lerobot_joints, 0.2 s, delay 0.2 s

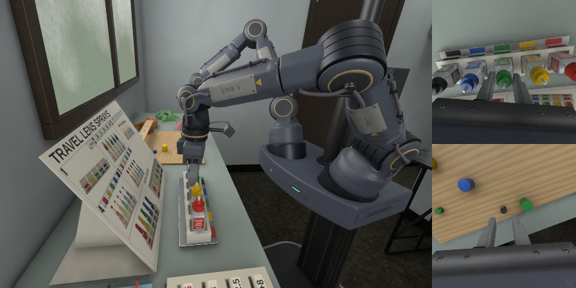R joints 41 17 10 106 -27 50 17, 365 -440 87, 0 -1 -100, -55 -84 1, 27. L joints -4 55 35 80 -49 71 -151, 514 9 95, 0 0 -100, 42 91 0, 30. Torso joints 528. Base. Camera 678 508 410, -38 -85 -37, -92 39 6
{"right_j1.pos": 40.6, "right_j2.pos": 16.6, "right_j3.pos": 9.7, "right_j4.pos": 105.9, "right_j5.pos": -26.7, "right_j6.pos": 49.8, "right_j7.pos": 17.5, "right_grip.pos": 25, "left_j1.pos": -4.4, "left_j2.pos": 55.0, "left_j3.pos": 34.8, "left_j4.pos": 79.8, "left_j5.pos": -48.6, "left_j6.pos": 71.3, "left_j7.pos": -151.3, "left_grip.pos": 27, "t1.pos": 528.2, "forward.pos": 0.0, "left.pos": 0.0, "turn_left.pos": 0.0}

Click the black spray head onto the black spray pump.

{"right_j1.pos": 40.7, "right_j2.pos": 17.3, "right_j3.pos": 9.4, "right_j4.pos": 106.3, "right_j5.pos": -27.2, "right_j6.pos": 48.6, "right_j7.pos": 17.8, "right_grip.pos": 25, "left_j1.pos": -4.6, "left_j2.pos": 54.5, "left_j3.pos": 35.2, "left_j4.pos": 79.3, "left_j5.pos": -48.1, "left_j6.pos": 72.4, "left_j7.pos": -152.0, "left_grip.pos": 36, "t1.pos": 528.3, "forward.pos": 0.1, "left.pos": -0.1, "turn_left.pos": 0.0}
